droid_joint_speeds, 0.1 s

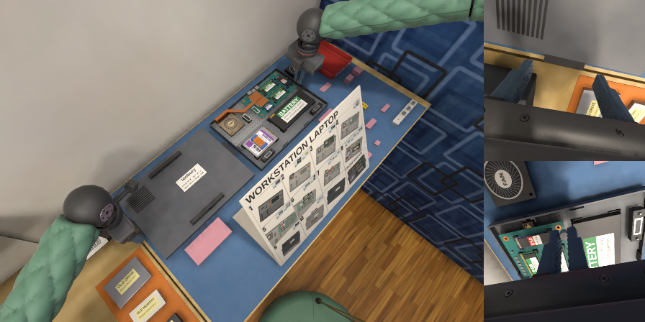R joints 94 69 -120 93 90 -63 113, 732 -599 69, 0 0 -100, -100 0 0, 10. L joints 60 38 -76 104 66 -90 -27, 731 115 67, 0 0 -100, -100 0 0, 80. Torso joints 799. Base. Camera 401 -6 793, 31 -29 -90, -71 -70 -2

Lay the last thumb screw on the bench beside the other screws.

[0.01, 0.43, 0.05, 0.36, -0.19, -0.08, -0.02, 1.00, 0.00, 0.00, 0.00, -0.01, 0.00, 0.00, 0.00, 0.27, 0.000, 0.000, 0.000, 0.00]
